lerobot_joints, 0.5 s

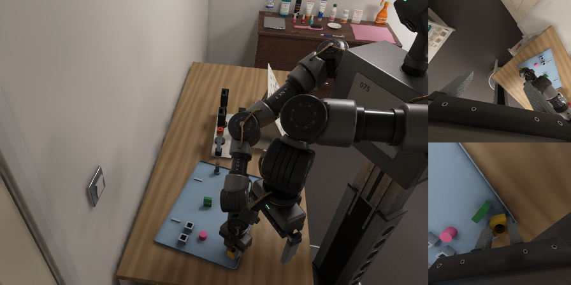R joints 62 2 -107 56 -59 -14 124, 504 -72 828, 1 1 -100, -35 94 0, 29. L joints 126 9 -127 72 -74 43 147, 609 178 1338, 0 0 -100, 0 -100 0, 110. Torso joints 937. Base. Camera 929 482 1952, -37 -65 -66, -89 46 5
{"right_j1.pos": 61.7, "right_j2.pos": 2.4, "right_j3.pos": -107.2, "right_j4.pos": 56.3, "right_j5.pos": -58.7, "right_j6.pos": -14.1, "right_j7.pos": 124.0, "right_grip.pos": 26, "left_j1.pos": 126.3, "left_j2.pos": 9.3, "left_j3.pos": -127.1, "left_j4.pos": 71.8, "left_j5.pos": -73.5, "left_j6.pos": 43.1, "left_j7.pos": 146.8, "left_grip.pos": 100, "t1.pos": 937.2, "forward.pos": 0.0, "left.pos": 0.0, "turn_left.pos": 0.0}

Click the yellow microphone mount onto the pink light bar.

{"right_j1.pos": 70.4, "right_j2.pos": 20.1, "right_j3.pos": -105.1, "right_j4.pos": 90.3, "right_j5.pos": -67.7, "right_j6.pos": -18.2, "right_j7.pos": 131.3, "right_grip.pos": 16, "left_j1.pos": 126.3, "left_j2.pos": 9.2, "left_j3.pos": -127.1, "left_j4.pos": 71.7, "left_j5.pos": -73.6, "left_j6.pos": 43.1, "left_j7.pos": 146.8, "left_grip.pos": 100, "t1.pos": 936.7, "forward.pos": 0.0, "left.pos": -0.2, "turn_left.pos": 0.0}
